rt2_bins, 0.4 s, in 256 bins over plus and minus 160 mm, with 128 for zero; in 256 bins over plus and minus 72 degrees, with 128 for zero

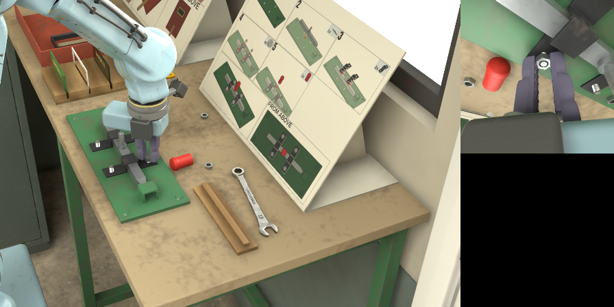R 417 175 948, 1 0 -100, -74 67 -1, 12. Camera 111 -741 1667, 36 72 -60, 90 -43 2

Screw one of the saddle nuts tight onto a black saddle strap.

0 130 128 133 128 128 160 160
